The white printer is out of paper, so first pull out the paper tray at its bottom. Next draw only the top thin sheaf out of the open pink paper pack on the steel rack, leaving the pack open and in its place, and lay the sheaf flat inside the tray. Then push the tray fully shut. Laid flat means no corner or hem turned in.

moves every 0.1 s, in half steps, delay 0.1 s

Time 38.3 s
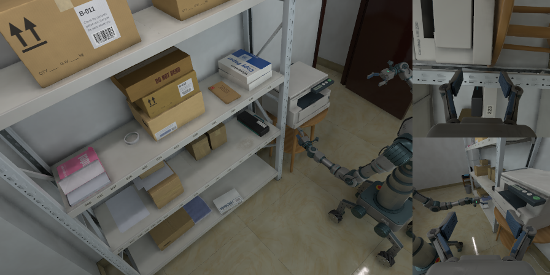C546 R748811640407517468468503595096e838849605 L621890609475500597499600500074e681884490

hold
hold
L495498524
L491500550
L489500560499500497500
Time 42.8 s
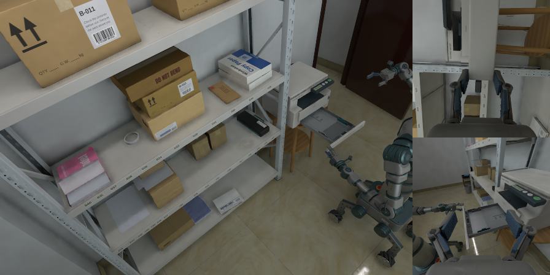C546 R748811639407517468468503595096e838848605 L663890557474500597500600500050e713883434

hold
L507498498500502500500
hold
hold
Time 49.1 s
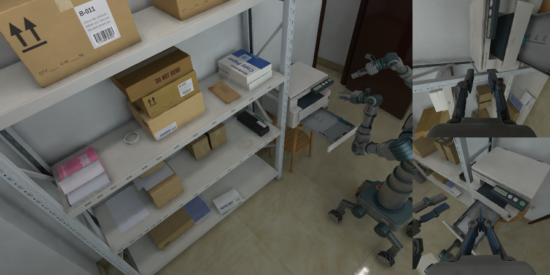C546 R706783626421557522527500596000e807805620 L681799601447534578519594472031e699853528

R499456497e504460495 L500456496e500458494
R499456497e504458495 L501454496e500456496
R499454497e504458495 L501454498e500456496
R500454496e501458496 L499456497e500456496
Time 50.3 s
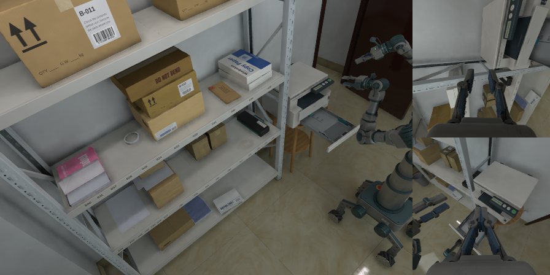C546 R705756626421557522527500596000e809776618 L681772601447534578519594472031e699825525

R500456496e501460498 L500458496e499458497
R500456496e501460498 L500456496e498458499
R500456496e500460500 L500456496e500458500
R499456497e501460498 L499456497e500458500
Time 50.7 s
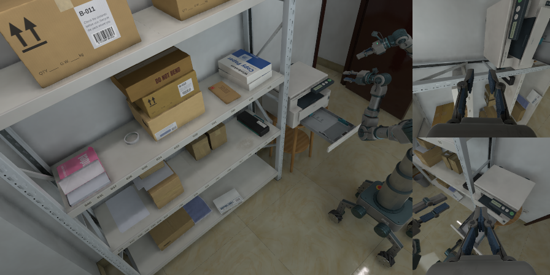C546 R705747626421557522527500596000e809767618 L681763601447534578519594472031e699815525

R499458497e501462498 L499458497e501460498
R500456496e500460500 L500456496e500458500
R500456496e500462500 L500458496e498460499
R500458496e500462500 L500458496e498460499
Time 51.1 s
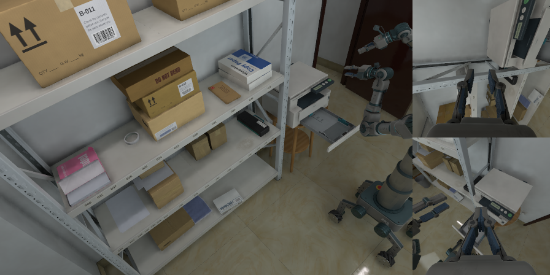C546 R705738627421557522527500596000e809757618 L681754601447534578519594472031e699806525

R500458496e500462500 L499460497e501460498
R500462496e503464499 L499462497e500462496
R500470496e503470499 L500470496e499468491
R499478497e503478499 L500478496e500478494
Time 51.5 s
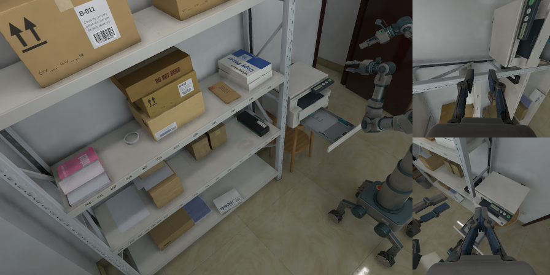C546 R705730626421557522527500596000e809749618 L681746601447534578520594472031e699798524

R499486497 L500486496e500488500
hold
hold
hold
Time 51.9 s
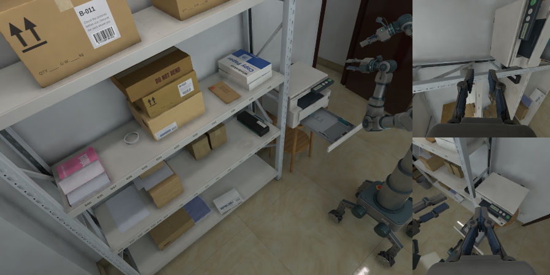C546 R705728627421557522527500596000e810746617 L681743601447534578520594472031e699795524

hold
L500496496
B500503500
B501508500
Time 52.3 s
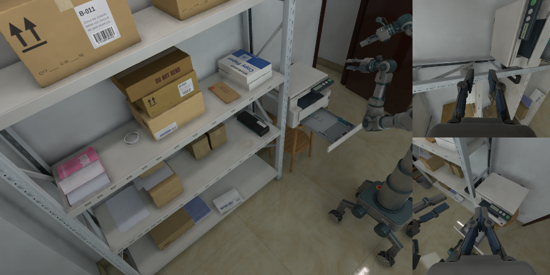C546 R705727627421557522527500596000e810746617 L681743601447534578519594472031e699795524

B501514500
B502520500
B502526500
B503532500
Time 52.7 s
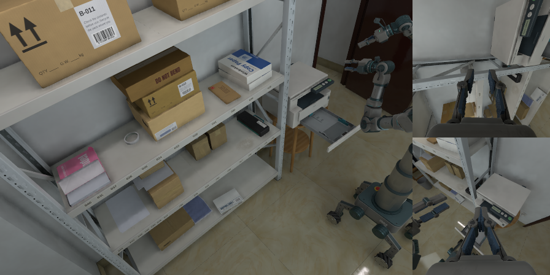C546 R700728624421557522526500596000e804746615 L676743599447534578519594472031e694795521

R491496490 B503536501
B504541501
B504545501
B505549500
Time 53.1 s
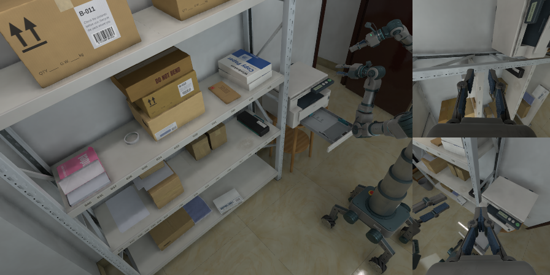C546 R684727615421557522526500597000e790745607 L660743589447534578520594472031e680796513

B505553500
B505558501
B505562501
B506564501
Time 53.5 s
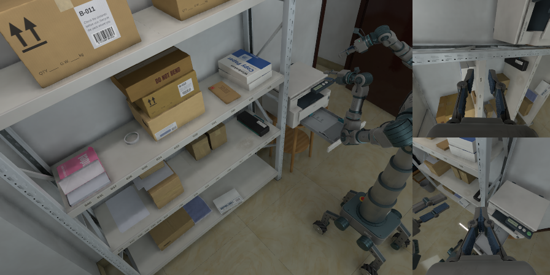C546 R664728603421557521526500597000e770746596 L639743578447534577519594472031e660795501

B506567501
B506570501
B506572501
B507572501
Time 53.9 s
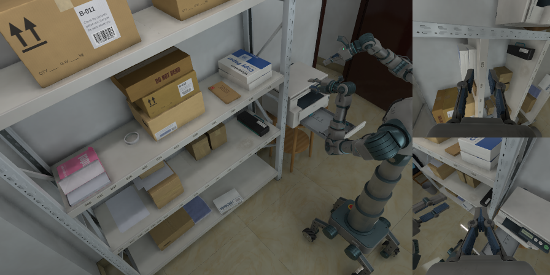C546 R637728588421557521526500597000e744746581 L613743562447534577520594472031e635795486

B507573501
B507574501
B506573501
B506572501
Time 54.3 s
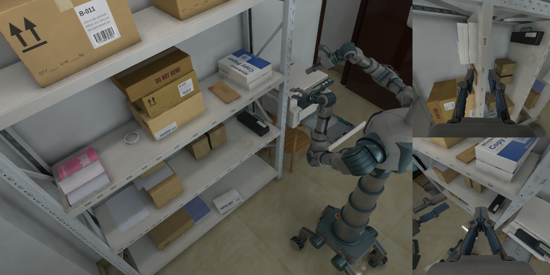C546 R608727572421557521526500597000e716746566 L584743546447534577520594472031e607795471

B507572501
B507570501
B506569501
B506567501
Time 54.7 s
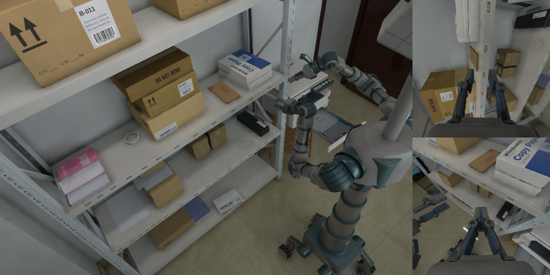C546 R581727556421557521525500597000e689746550 L557743530446534577520594472031e580795455

B506564500
B505561501
B505558501
B505554501
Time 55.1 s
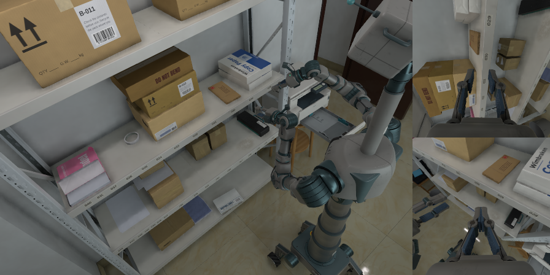C546 R557727542421557521525500597000e665746536 L533743516446534577520594472031e556795441

B505549500
B504545500
B503539501
B503535501
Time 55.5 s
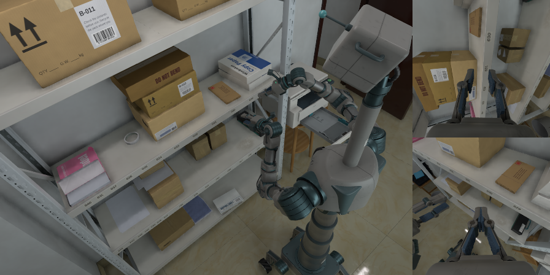C546 R538727531421558521525500597000e646746525 L514743505446534577520594472031e536795429

B503530500
B502524500
B501518500
B501513500
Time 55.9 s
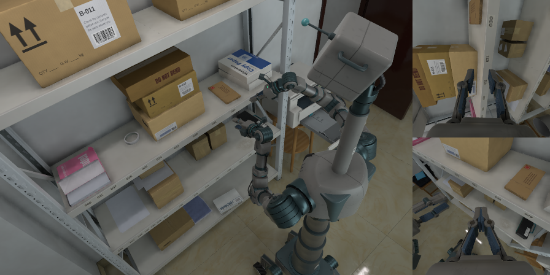C546 R527727524421558521525500597000e634746518 L503743498446534577520594472031e525795423

B501507500
B501503501
B501504500
B501510500
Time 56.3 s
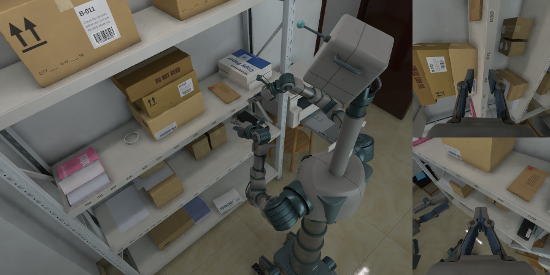C546 R525727523421557520525500597000e631746516 L501743497446534577520594472031e522795421

B501517500
B502523500
B502528500
B503534500
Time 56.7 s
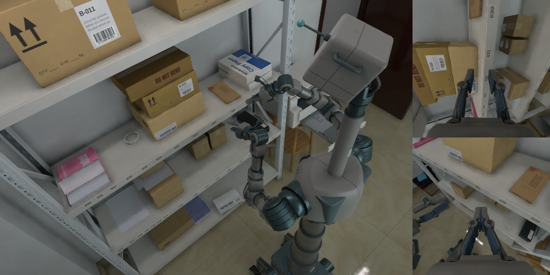C546 R521728521420557520525500597000e624746513 L497743495446534577519594472031e516795417

B503538500
B504542500
B504546500
B505551500
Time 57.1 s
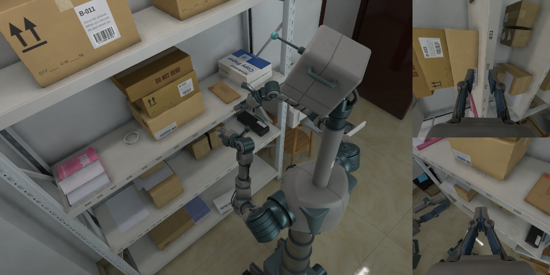C546 R503727510421557520525500597000e609745505 L480743484446534577520594472031e501796408

B505555500
B506559500
B506563501
B506566501
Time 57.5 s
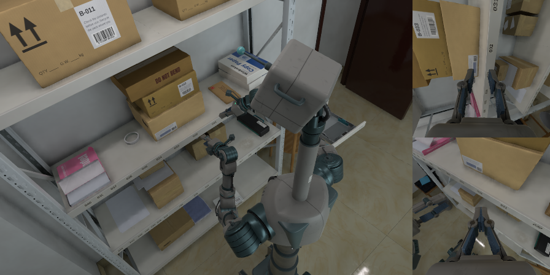C546 R483727499420557520525500597000e589746493 L459743473446534577520594472031e481795397

B506569500
B506570500
B506571500
B506573501
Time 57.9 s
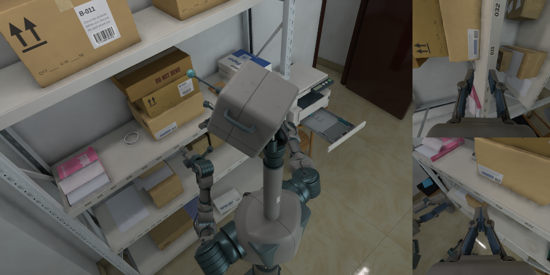C546 R456727482421557520524500597000e564746478 L432743457446534577520594472031e455795381

B507573500
B507573500
B507573500
B506573501
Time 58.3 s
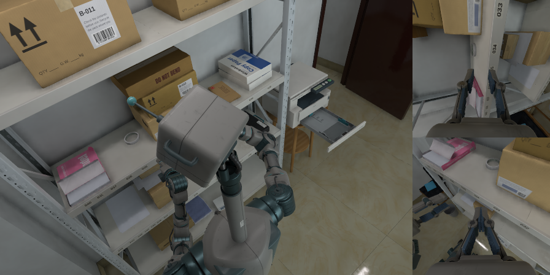C546 R429727466421557520525500597000e537746461 L405743440446534577520594472031e428795365

B506572501
B506571500
B506568500
B506565500
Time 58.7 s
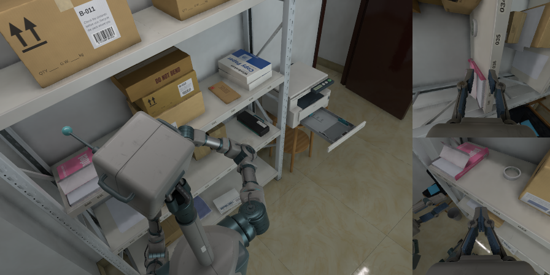C546 R402727450421557520524500597000e510746445 L378743424446534577520594472031e401795349

B506563500
B506559500
B505556501
B504552501
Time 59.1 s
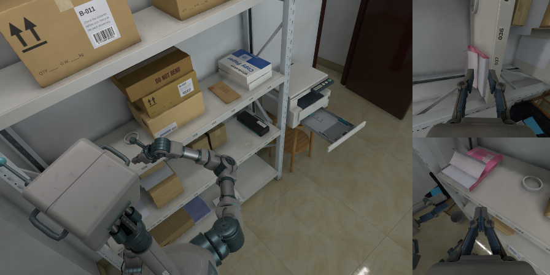C546 R378727436421557520524500597000e486746431 L354743410446534577520594472031e377795335

B504548500
B504543500
B504538500
B503532500
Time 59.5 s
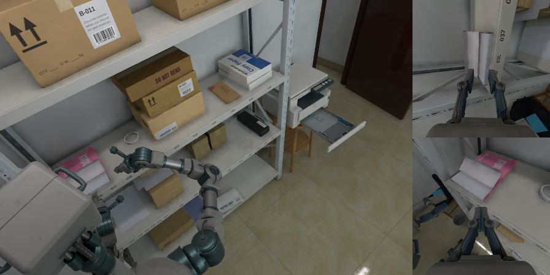C546 R360727425421557520524500597000e468746420 L337743399446534577520594473031e359795324

B502527500
B502522500
B502516500
B501510500
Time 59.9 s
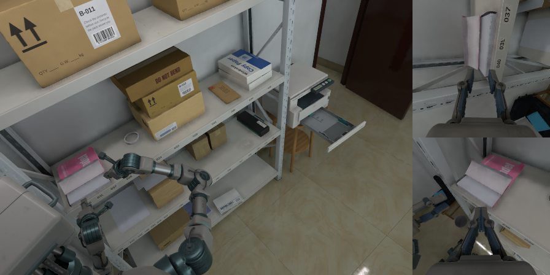C546 R351727420421557520524500597000e457746414 L327743394446534577520594473031e349795318

B500505500
hold
hold
hold
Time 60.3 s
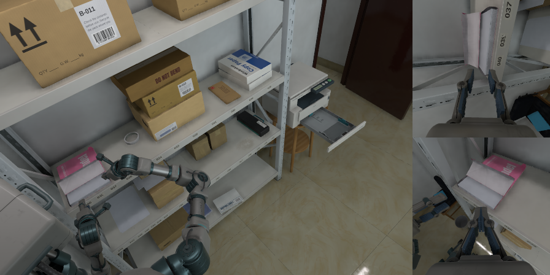C546 R349727419421557520524500597000e455746413 L326743393446534577520594472031e346795317

hold
hold
hold
R482504502500498496500 L489498511
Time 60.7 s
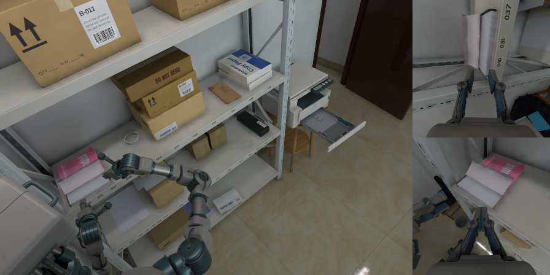C546 R350728420420557520524500597000e455746413 L326743394445534577520594472031e346795316

R464514510499496491500 L483500532500498500500
R445524521498494489500 L474500556
R432532532498494484500 L468502571500498500500e472470521
R427536534496494481500 L467504575500498500500e456464519
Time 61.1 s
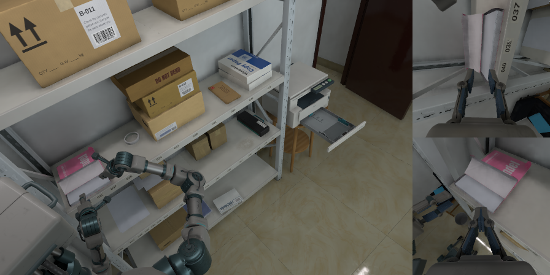C546 R341732424424563516521500598000e448745412 L322744403445535576520594472031e346793319

R426536531496492481500 L467506569502498501500e467466519
R427534527498492484500 L470506555e483476515
R434534526498494484500 L474508539e489484511
R447536520498496489500 L481508527e493490506
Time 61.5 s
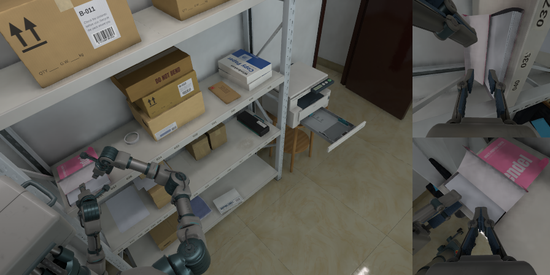C546 R325740432433574510515500599000e431740410 L315746418443534575521594473031e339786323

R463538513500498494500 L485506516e494492504
R480532507 L493502506
R493524502
R499510497
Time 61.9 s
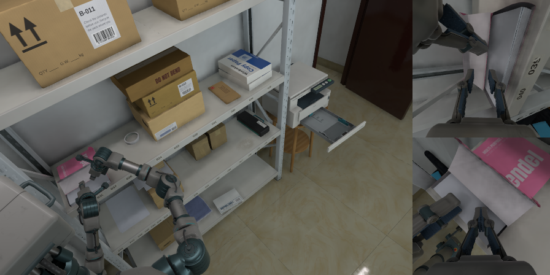C546 R318749435437577509513500599000e422739406 L312748421443534575520594473031e339785323

hold
hold
hold
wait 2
L500500496
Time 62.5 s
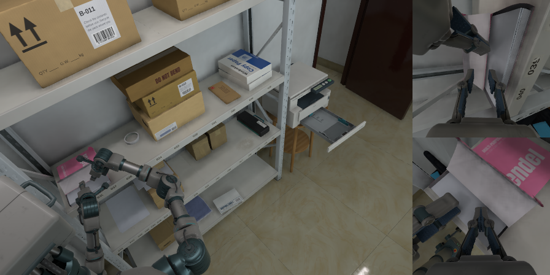C546 R318749435436576509514500599000e422740406 L313748421443534575520594473031e339785323

L500502496
R500498496 L500502496
L500500496
L499502497
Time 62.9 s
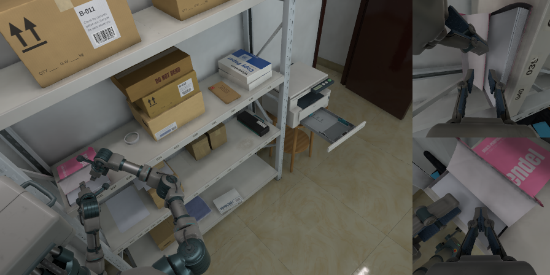C546 R318750435436576509514500599000e422740406 L313749421443534575520594473031e339786323

L501502498
L501502496
L500500496
L500500496
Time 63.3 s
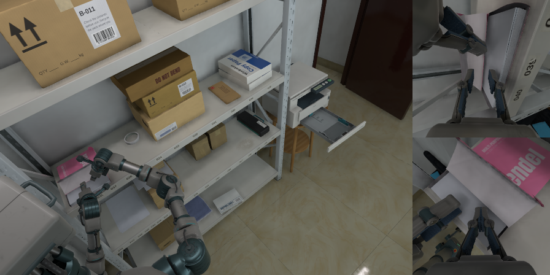C546 R318750435436576509514500599000e422740406 L313750421443534575520594473031e339786323

L500502496
L500502496
L500502496
L500502496
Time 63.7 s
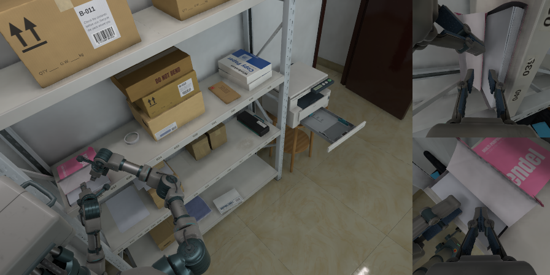C546 R318750435436576509514500599000e422740406 L313751421443534575520594473031e339787322

L500502496
L501502496
L500496496
L499494497
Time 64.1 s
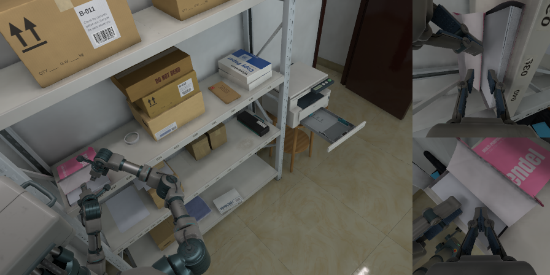C546 R318750435436576509514500599000e422740406 L313751421443534575520594473030e339787322

hold
hold
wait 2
L503496493
L506494485500502500500
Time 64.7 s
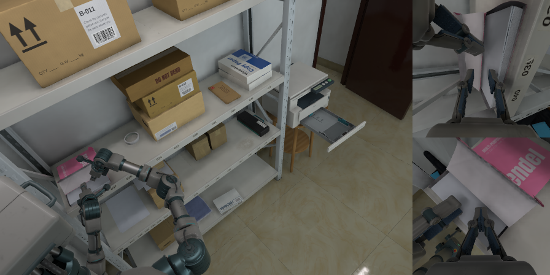C546 R318750435436576509514500599000e422740406 L313751421443534575520594473031e339787322

L511494478
L511498476500502500500
L509504482
L504512489
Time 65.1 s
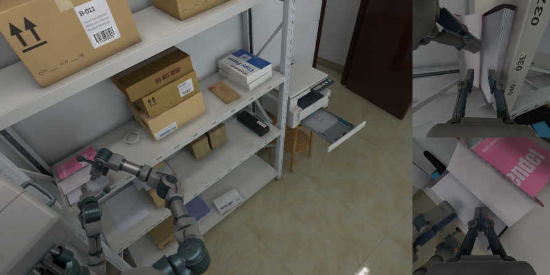C546 R318750435436576509514500599000e422740406 L315751418445534576520594473031e340789320

L502514494
L501510498
L499504497
hold
